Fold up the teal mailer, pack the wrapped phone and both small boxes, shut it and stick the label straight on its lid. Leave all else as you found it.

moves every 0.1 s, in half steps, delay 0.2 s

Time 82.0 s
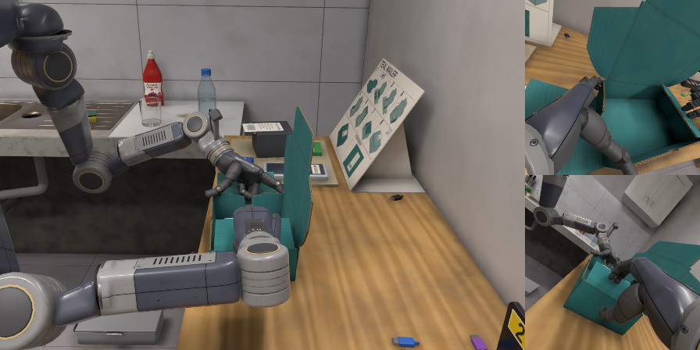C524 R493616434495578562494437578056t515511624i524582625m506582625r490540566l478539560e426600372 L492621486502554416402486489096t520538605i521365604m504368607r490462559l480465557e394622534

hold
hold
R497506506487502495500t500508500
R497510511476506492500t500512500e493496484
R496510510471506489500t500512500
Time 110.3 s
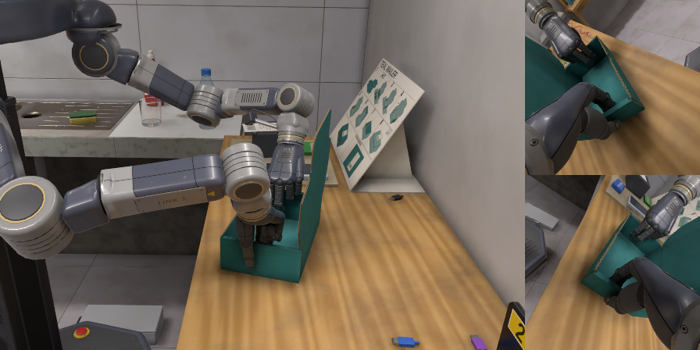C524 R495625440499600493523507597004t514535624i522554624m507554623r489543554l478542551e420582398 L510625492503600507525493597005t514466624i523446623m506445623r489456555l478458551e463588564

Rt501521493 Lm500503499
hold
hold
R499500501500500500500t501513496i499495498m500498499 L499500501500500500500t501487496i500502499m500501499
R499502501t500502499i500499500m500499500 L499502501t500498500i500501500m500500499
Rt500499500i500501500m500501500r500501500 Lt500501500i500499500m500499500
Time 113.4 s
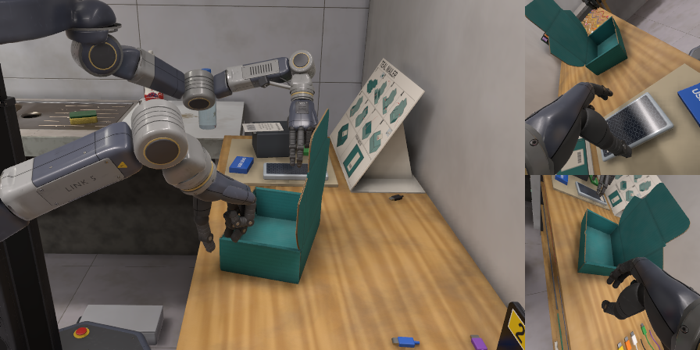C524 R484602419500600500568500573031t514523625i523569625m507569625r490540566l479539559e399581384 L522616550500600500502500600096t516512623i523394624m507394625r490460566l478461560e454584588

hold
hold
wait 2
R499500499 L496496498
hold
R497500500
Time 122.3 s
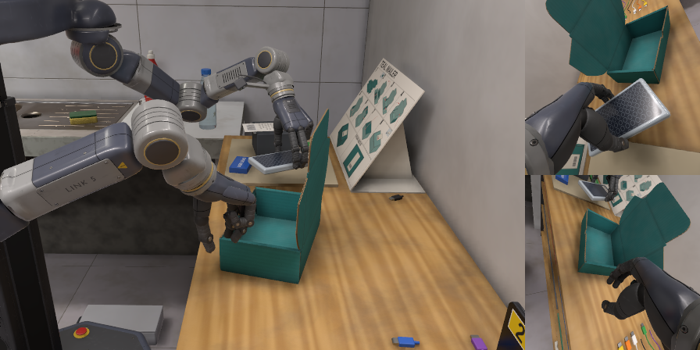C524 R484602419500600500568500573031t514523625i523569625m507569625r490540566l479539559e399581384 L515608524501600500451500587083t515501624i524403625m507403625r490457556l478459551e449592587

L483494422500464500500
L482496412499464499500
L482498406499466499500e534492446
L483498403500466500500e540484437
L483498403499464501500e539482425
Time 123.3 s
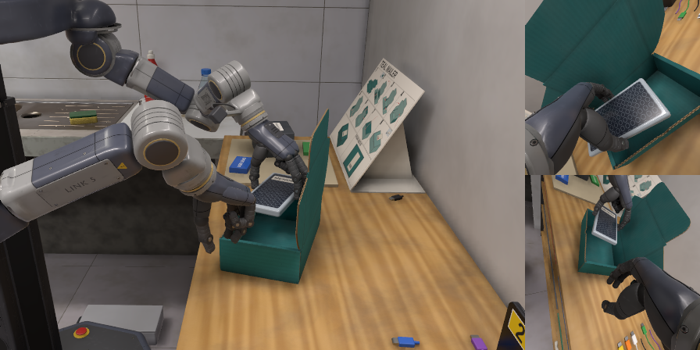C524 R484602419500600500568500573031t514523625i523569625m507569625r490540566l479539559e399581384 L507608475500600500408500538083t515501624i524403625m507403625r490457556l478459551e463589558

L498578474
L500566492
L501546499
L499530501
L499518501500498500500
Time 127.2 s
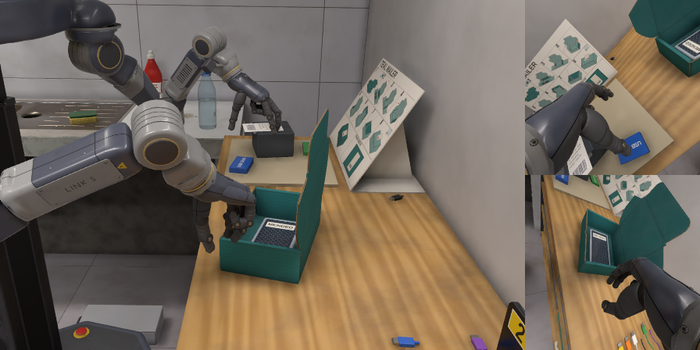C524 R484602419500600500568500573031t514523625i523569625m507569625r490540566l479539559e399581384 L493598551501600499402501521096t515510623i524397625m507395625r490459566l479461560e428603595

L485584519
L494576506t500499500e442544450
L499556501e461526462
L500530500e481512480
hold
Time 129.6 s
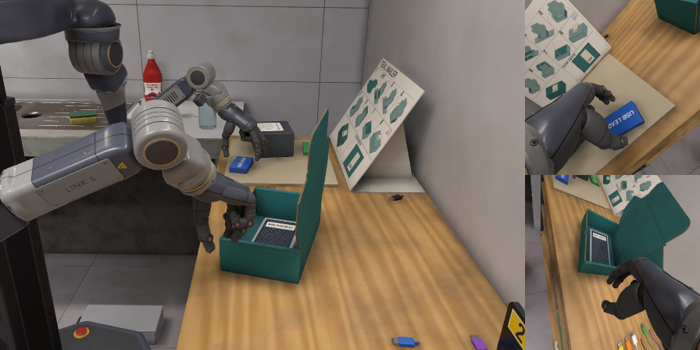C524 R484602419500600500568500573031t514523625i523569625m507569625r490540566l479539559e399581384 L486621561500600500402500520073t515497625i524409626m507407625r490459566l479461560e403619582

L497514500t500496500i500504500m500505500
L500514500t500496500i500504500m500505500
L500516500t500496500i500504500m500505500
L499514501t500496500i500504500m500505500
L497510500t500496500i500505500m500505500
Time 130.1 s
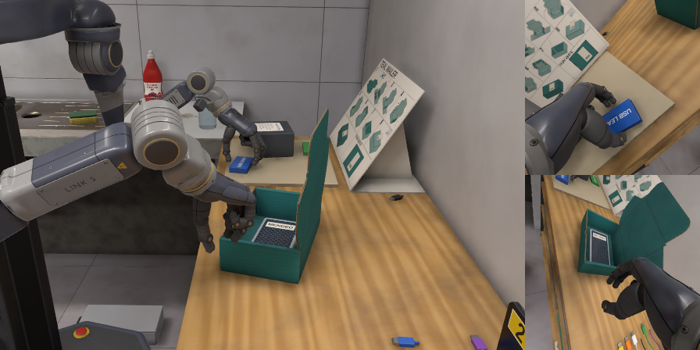C524 R484602419500600500568500573031t514523625i523569625m507569625r490540566l479539559e399581384 L487625561500600500402500520060t515490625i523416626m507416625r490459566l479461560e401621578

L497504500t500496500i500505500m500505500
Lt500496500i500505500m500505500
Lt500496500i500505500m500505500
Lt500498500i500501500m500501500
Lt500492499i500503499m500502499r500500499l500500499
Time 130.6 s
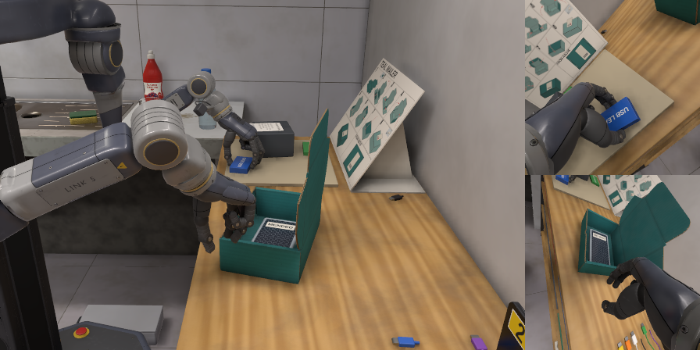C524 R484602419500600500568500573031t514523625i523569625m507569625r490540566l479539559e399581384 L486627561500600500402500520048t515486625i524423626m507423625r490459566l479461560e400622576

Lt501486498i500505499m500505498r500500497l500500497
Lt501485498i499507499m499506498l501500497
L499498501t501485498i499508499m499508498r500500497
L499488501r500500497l501499497
L499474501
L497458500r500500497
L497450500r500500497l500500498
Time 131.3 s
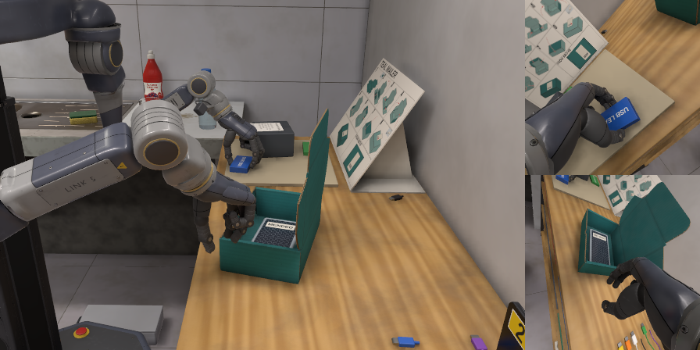C524 R484602419500600500568500573031t514523625i523569625m507569625r490540566l479539559e399581384 L487626562500600500402500520045t515484624i523424625m506424625r490460562l479461556e400621577

L499464499
Lr500499497l500500498
hold
hold
Lr499499499l500499499
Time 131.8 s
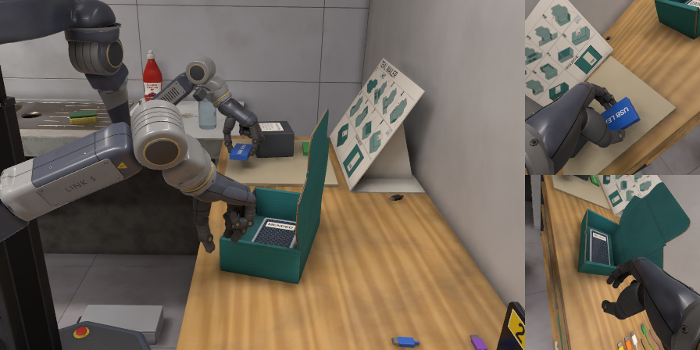C524 R484602419500600500568500573031t514523625i523569625m507569625r490540566l479539559e399581384 L487618561500600500402500520045t515484624i523424625m506424625r490460558l479460553e406617584

L500498497
L513490476
L529480453m500507499r500498499l500499499
L543474432e579466527
L549472421500502500500e590462519
L550474416e596462502
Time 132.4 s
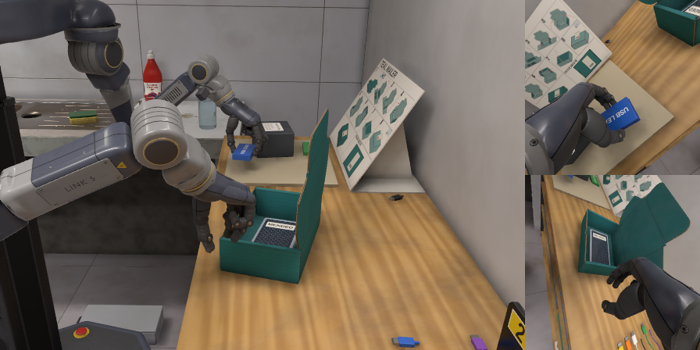C524 R484602419500600500568500573031t514523625i523569625m507569625r490540566l479539559e399581384 L490616556500600500402500520045t515484624i523424625m506424625r490458556l478459551e412615586

L552476415499502499500e594462488
L552478415e588462477
L550480414499502499500e583462468
L543482409e575464459
L532484406500502497500e566468451
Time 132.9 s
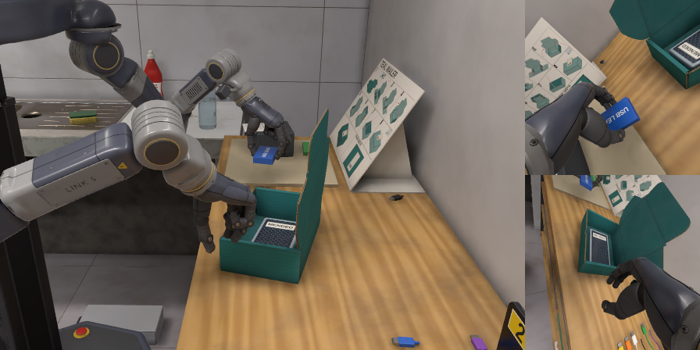C524 R484602419500600500568500573031t514523625i523569625m507569625r490540566l479539559e399581384 L504609533500600500402500522045t515484624i523424625m506424625r490457556l478458551e437604586

L514490404500504497500e555474448
L497496401e545480443
L487498399e538482439
L481500399500502500500e534484434
L480500400e530484433
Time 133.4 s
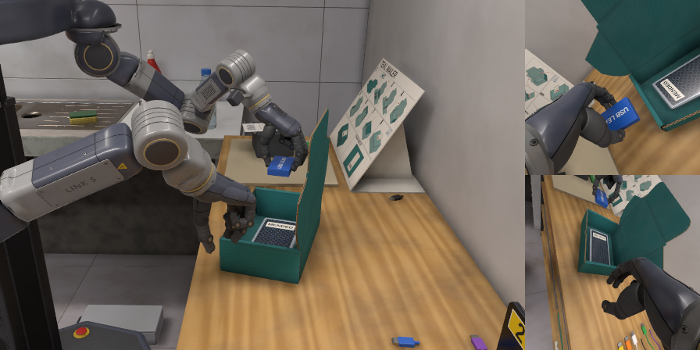C524 R484602419500600500568500573031t514523625i523569625m507569625r490540566l479539559e399581384 L511606507500600500403500524045t515484624i523424625m506424625r490457556l478458551e454596573

L480500400t500485497e527482430
L480500400499502499500e523480428
L480500400e517480425
L480502400e512478422
L481510405499502499500e506482425
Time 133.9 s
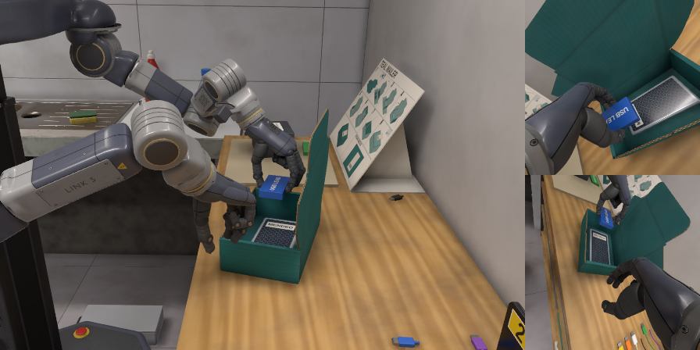C524 R484602419500600500568500573031t514523625i523569625m507569625r490540566l479539559e399581384 L507607479500600501403500526045t515484624i523424625m506424625r490457556l478458551e463591554

L488536420e496496440
L493560440e487512460
L497564467e485518481
L499554490
L501538501
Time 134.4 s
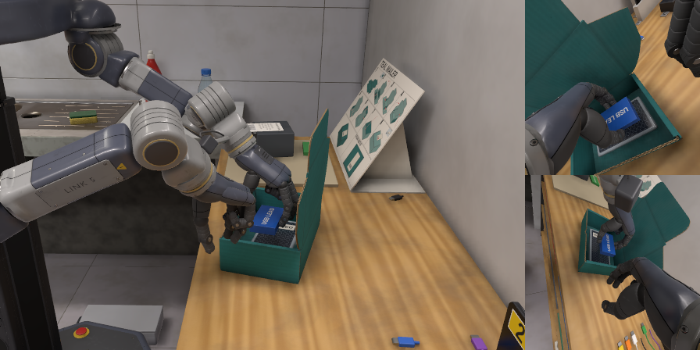C524 R484602418500600500568500573031t514523625i523569625m507569625r490540566l479539559e399581384 L503614455501600501404500527045t515484624i523424625m506424625r490457556l478458551e463588536

L499526501
L499516501
L499510501
hold
hold
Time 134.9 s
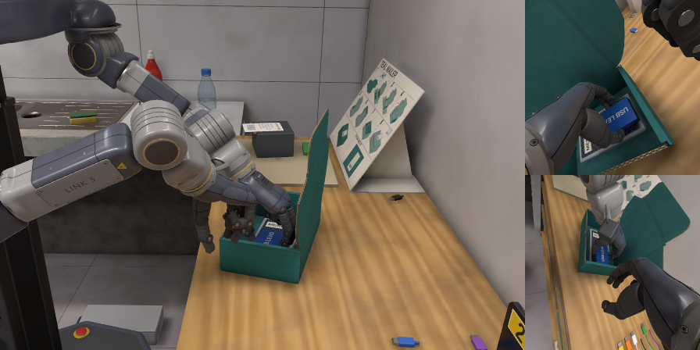C524 R484602419500600500568500573031t514523625i523569625m507569625r490540566l479539559e399581384 L503625453501600500404501527045t515484624i523424625m506424625r490457556l478458551e461592536

hold
hold
L498498504
hold
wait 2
Lt501493499i500504499m500504499
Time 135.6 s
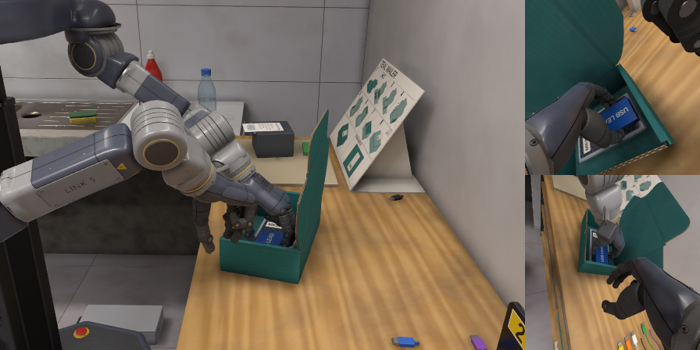C524 R484602419500600500568500573031t514523625i523569625m507569625r490540566l479539559e399581384 L503625454501600500404501527045t515484624i523424625m506424625r490457556l478458551e460592536

L500496503t501500500i500501500m500501500
L500494503t500501500i500498500m500498500
L498490504t500502500i500497500m500497500
L496464504t499503500i500496500m500496500
L497436508t500507500i500492500m500492500r500501502l500501501
L497416520t500512500i500487500m500486500r500504504l501502505
L499410537r500501505l500501504e524464513
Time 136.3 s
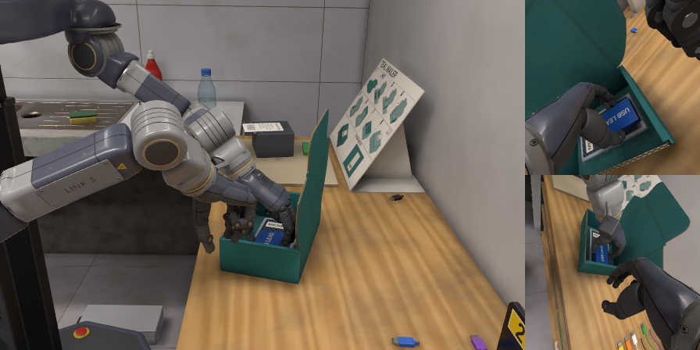C524 R484602419500600500568500573031t514523625i523569625m507569625r490540566l479539559e399581384 L503622454501600500404501527051t515487624i523421625m506421626r490457556l478458551e461591536

L506432564501498501500i500493500r500501503l501502504
L512462588r500499504l501501504
L515484602499496501500r500500504l501501504
L519494607l500499503e490520579
L517498605500496500500r500500502l500500502e485518577
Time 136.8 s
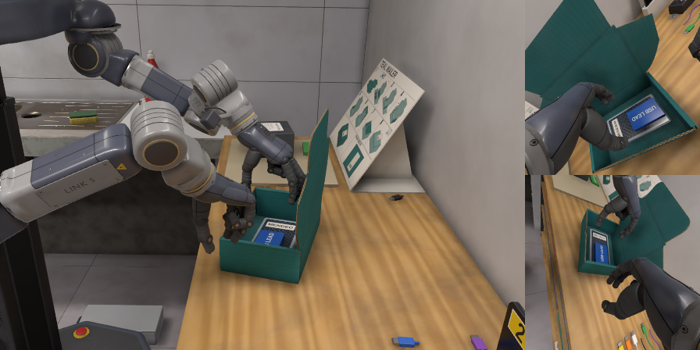C524 R484602419500600500568500573031t514523625i523569625m507569625r490540566l479539559e399581384 L504603467501600500403500526076t515499624i524408625m506407626r490459561l479461556e465586543

L517498605l500500501e480518572
L517498605501496501500r500501501e474518569
L517498605501496501500r500501501e473514564
L517498605500496500500e470514562
L519496604500496500500e467512559
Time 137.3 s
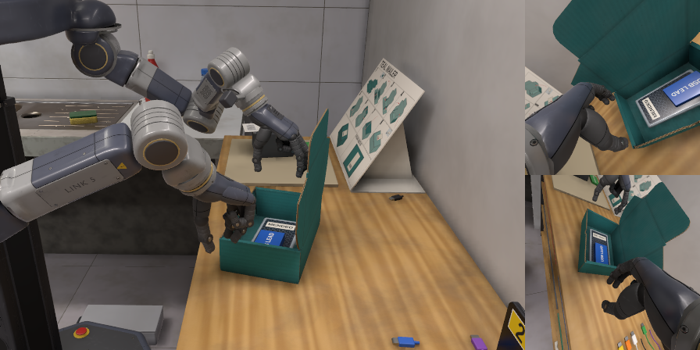C524 R484602419500600500568500573031t514523625i523569625m507569625r490540566l479539559e399581384 L510602496500600500403500522077t515499624i524407625m506407626r490459565l479461559e460592564

L520498602500496500500e468508553
L523500602500494500500
L527500604501494499500
L530500601501494499500
L530500601501494501500
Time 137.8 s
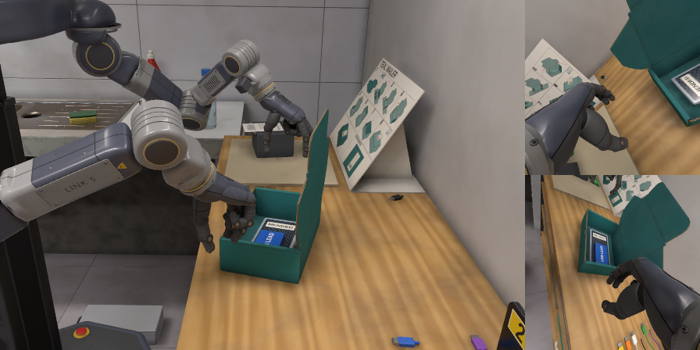C524 R484602419500600500568500573031t514523625i523569625m507569625r490540566l479539559e399581384 L515602524500600499402500518077t515499624i524407625m506407626r490460566l479461559e451596580

L530498601500494500500e481492535
L530500601500494500500e481488535
L530500601500494500500e484488529
L530500598501494499500e488488525
L530500598501494499500
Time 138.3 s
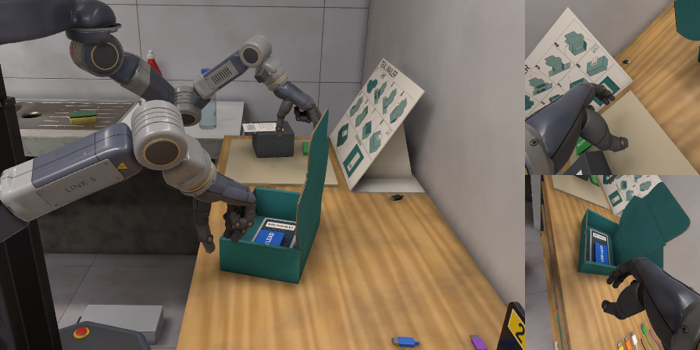C524 R484602419500600500568500573031t514523625i523569625m507569625r490540566l479539559e399581384 L524602552500600500401500513077t515499624i524407625m506407626r490460566l479461559e444595590

L532498600500494500500
L530500601500494500500
L529504600
L527512595500496497500e500480517
L521542571501494499500e494496508
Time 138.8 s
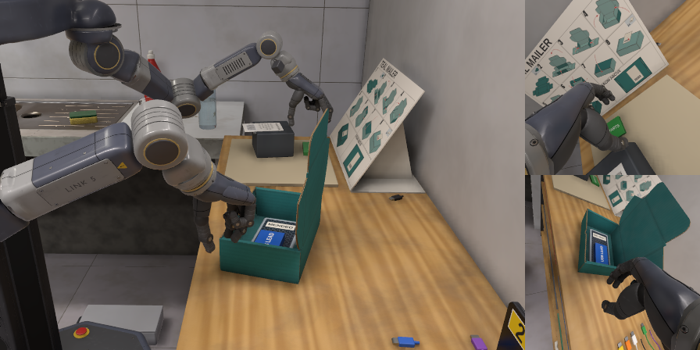C524 R484602419500600500568500573031t514523625i523569625m507569625r490540566l479539559e399581384 L533603579500600500400500507077t515499624i524407625m506407626r490460566l479461559e442591596

L513570546
L505572523
L500556506
L496530498
hold
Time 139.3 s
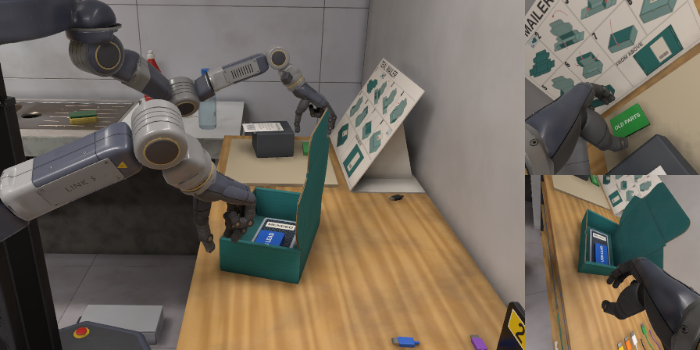C524 R484602419500600500568500573031t514523625i523569625m507569625r490540566l479539559e399581384 L539616597500600500400500504077t515499624i524407625m506407626r490460566l479461559e440592597

hold
hold
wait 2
L500498497
L499496496
hold
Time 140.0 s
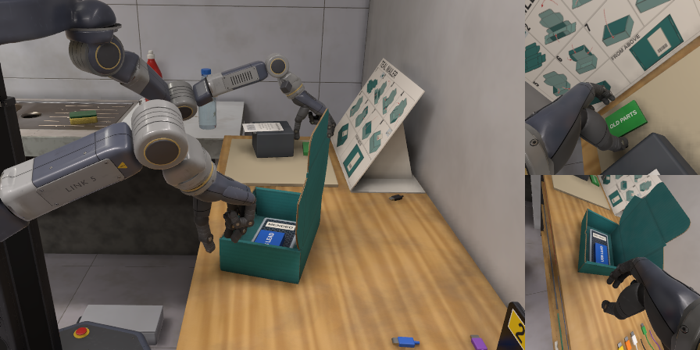C524 R484602419500600500568500573031t514523625i523569625m507569625r490540566l479539559e399581384 L538620596500600500400500504077t515499624i524407625m506407626r490460566l479461559e439594596

hold
hold
L499508499t500494500i500505500m500505500
L499518499
L499526499t500494500m500505500
L497526500t500494500i500505500m500505500
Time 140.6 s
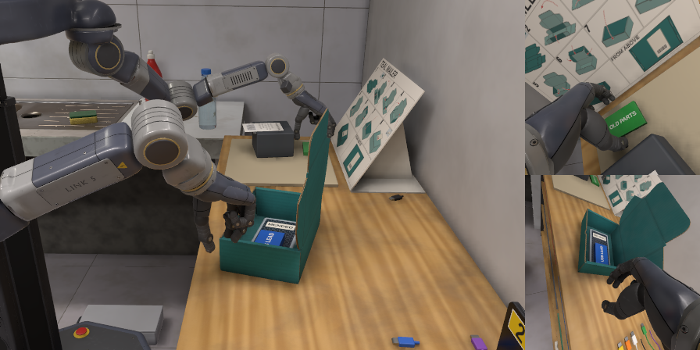C524 R484602419500600500568500573031t514523625i523569625m507569625r490540566l479539559e399581384 L538620596500600500400500504075t515498624i524408625m506408626r490460566l479461559e439594596

L497522500t500495500m500505500
L499516501t500495500i500505500m500505500
Lt500495500i500505500m500505500
Lt500496500i500505500m500505500
Lt500496500i500505500m500505500
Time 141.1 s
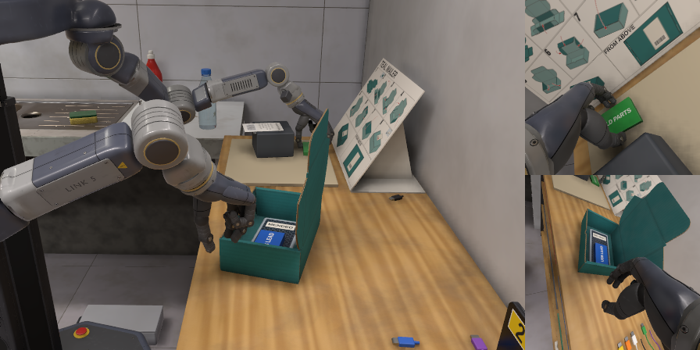C524 R484602419500600500568500573031t514523625i523569625m507569625r490540566l479539559e399581384 L539626596500600500400500504058t515489624i523416625m506417626r490460566l479461559e438596595

Lt500500501i500501500m500501499
Lt500494500i500502500m500502499l500500499
Lt501487499i500504500m500504499r500500497l501500497
Lt501484498i500506499m500506499
Lt501486498m500507499r500500497
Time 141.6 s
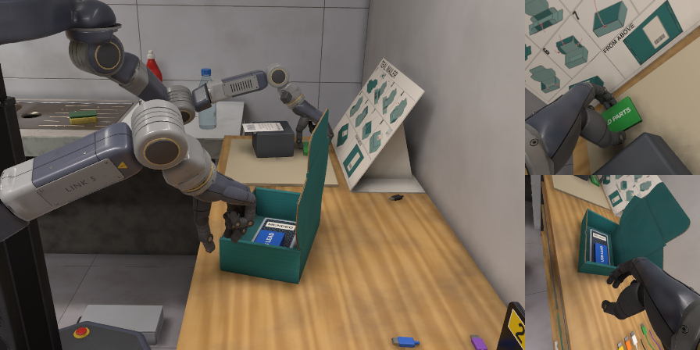C524 R484602419500600500568500573031t514523625i523569625m507569625r490540566l479539559e399581384 L538627596500600500400500504052t515487625i524420626m506420625r490460565l478461559e438597594

L497488500t501485498i499509499m500509498r500500497l501499497
L497474500
L497456500r500500497
L499448499r500500497l500500498
L499462499
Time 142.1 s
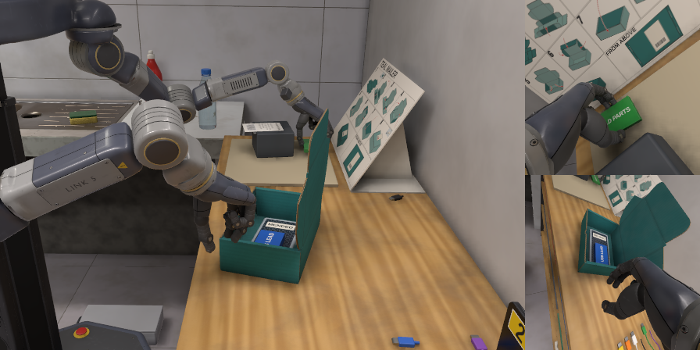C524 R484602419500600500568500573031t514523625i523569625m507569625r490540566l479539559e399581384 L538623596500600500400500504050t515485625i524421625m506421625r490460561l479460555e438596595

hold
Lr499499498l500499498
hold
hold
Lr500498499l500499499
L497482500e503488509
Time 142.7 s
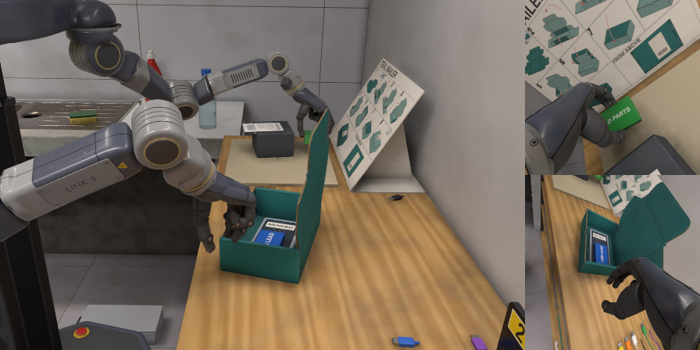C524 R484602419500600500568500573031t514523625i523569625m507569625r490540566l479539559e399581384 L539617596500600500400500504050t515485625i524421625m506421625r490459557l479459551e440593596

L497452500
L492432483
L484432454499502499500
L476450429500504500500
L470474413500506500500
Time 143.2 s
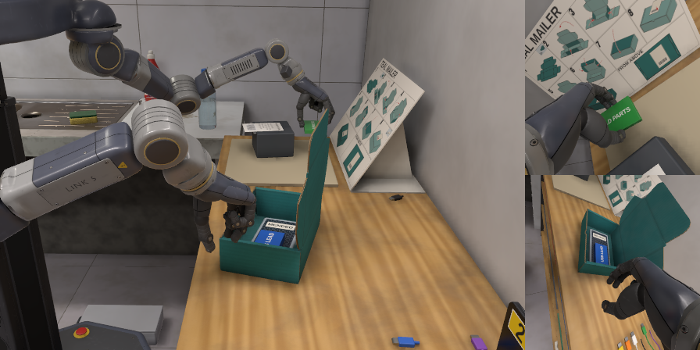C524 R484602419500600500568500573031t514523625i523569625m507569625r490540566l479539559e399581384 L538607593500600500400500505050t515485625i524421625m506421625r490457556l478458551e441590598

L467492402500506500500e500516486
L466498400499506501500
L467498402499506501500
L467498402500508500500
L467496402500508500500
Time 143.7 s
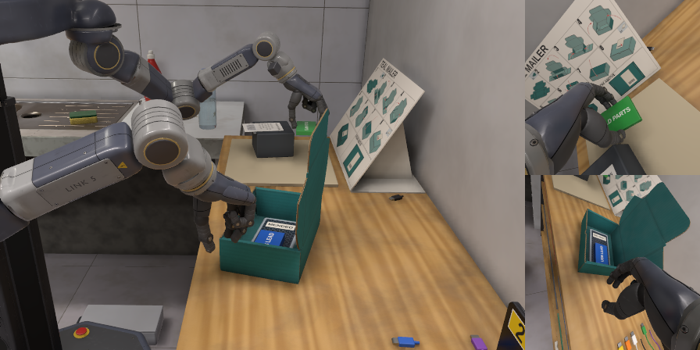C524 R484602419500600500568500573031t514523625i523569625m507569625r490540566l479539559e399581384 L530602569500600500400500510050t515485625i524421625m506421625r490457556l478458551e442592595

L467498402499506501500e516504476
L467498404500506500500e520500475
L467498404500506500500e523502469
L467498402499506501500e528500465
L467496402499506501500
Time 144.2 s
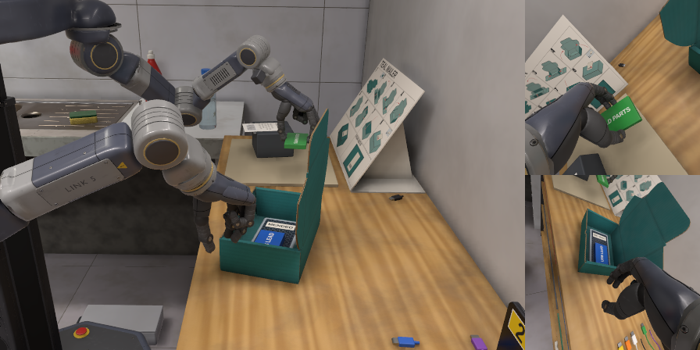C524 R484602419500600500568500573031t514523625i523569625m507569625r490540566l479539559e399581384 L521602542501600500401501516050t515485625i524421625m506421625r490457556l478458551e445595588

L470496402500506500500
L474498400500506500500
L478500402500506500500
L483502401500506500500e535484447
L484502399e535480444
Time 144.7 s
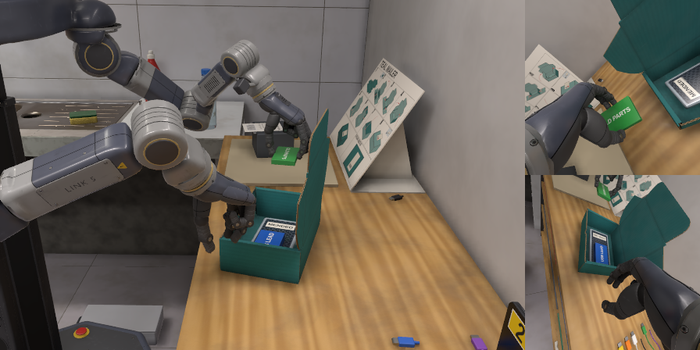C524 R484602419500600500568500573031t514523625i523569625m507569625r490540566l479539559e399581384 L514602514500600500402500521050t515485625i524421625m506421625r490457556l478458551e453595577

L484500399499504499500e531480437
L485506401499506499500
L488516404500506500500
L491538421
L496568446
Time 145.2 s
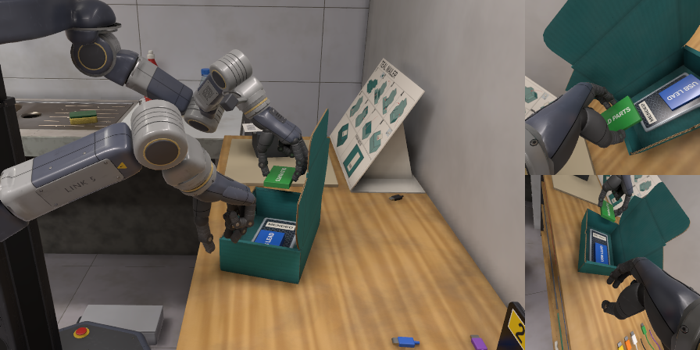C524 R484602419500600500568500573031t514523625i523569625m507569625r490540566l479539559e399581384 L510604486500600500403500526050t515485625i524421625m506421625r490457556l478458551e462591561

L499580473e482530492
L499566490e484524504
L500546500
L499530501
L499520501t500485497m500507499
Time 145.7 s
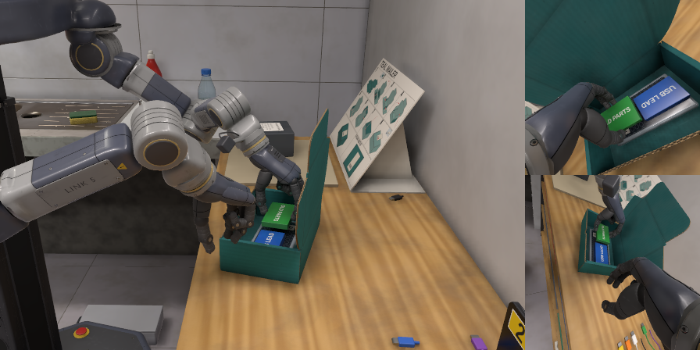C524 R484602419500600500568500573031t514523625i523569625m507569625r490540566l479539559e399581384 L509620475500600500404500527050t515485625i524421625m506421625r490457556l478458551e460595553

L500512503
L499506501
L499502501
hold
hold
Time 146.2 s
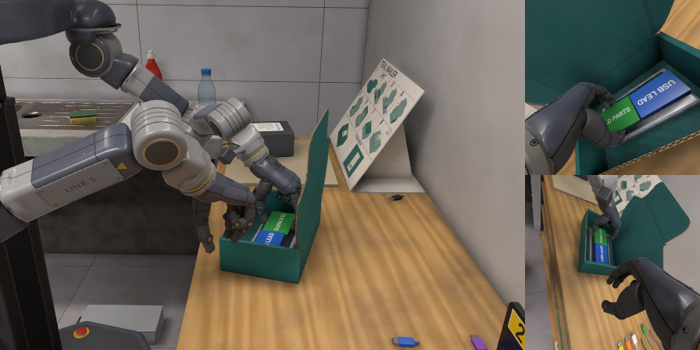C524 R484602419500600500568500573031t514523625i523569625m507569625r490540566l479539559e399581384 L510625475500600500404500527050t515485624i524421625m507420625r490457556l478458551e458598553

hold
hold
L498502504
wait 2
R503496497504510502500t501502499i500501500 L498500504t501489499i500506499m499506499
R507494493511518503500i500499500m500499500 L498498504t500496500i500502500m500502500
R509492489515524505500 Lt500501500i500499500m500499500
R510490488518528505500 L499492501t500502500i500498500m500498500
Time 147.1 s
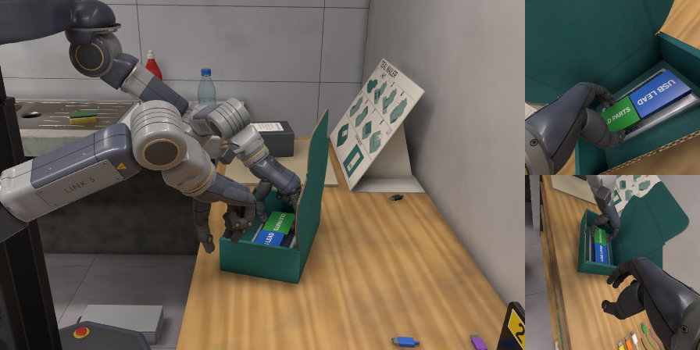C524 R484602418500600502570499571031t515524625i523570625m507569625r490540566l479539559e399581384 L509625476500600500404500527050t515485624i524421625m507420625r490457556l478458551e458598554

R512490486520528506500 L496466501t500503500i500497500m500497500
R510492488518526505500 L494444503t500504500i500496500m500496500
R506494492511516503500 L496458501t500506500i500495500m500495500r500500503l500501503
R500496497503506500500 Lr500501504
Lr500502507l501502506
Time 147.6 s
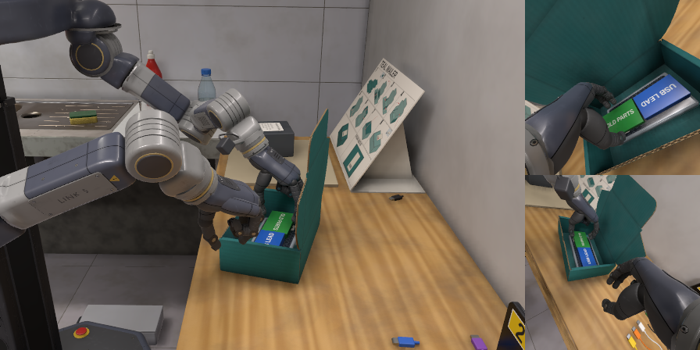C524 R487600415497598519586493551028t515525624i523569625m507568625r490540566l479539559e398584384 L509618476500600500404500527057t515489624i524417625m506417625r490457556l478458551e459596553

Ll500501503
R497500503500500500500 Lr500500503
Lr500500502l500500502
R501496499504506502500e500494497 L497476503499502499500t500490500i500508500m500508500r500500503l501500504
R507492493511518503500 L494436503499502493500t500487500i500512500m500512500
